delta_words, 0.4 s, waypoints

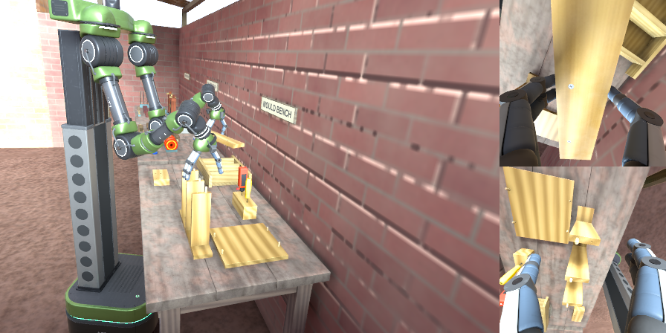R -140 413 1129, -1 100 0, -82 0 -57, 126, tips 0 -74 146, 12 72 147, -12 72 147. L -153 396 1696, -3 100 2, 73 1 69, 68, tips 0 43 145, 12 -43 146, -12 -43 146. Base. Camera 745, 3 31 95, 100 -8 0

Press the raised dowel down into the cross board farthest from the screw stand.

R down 7 close 33t500519500i500480500m500480500 L up 1 close 15t500464492i500531492m500531493 B500500500
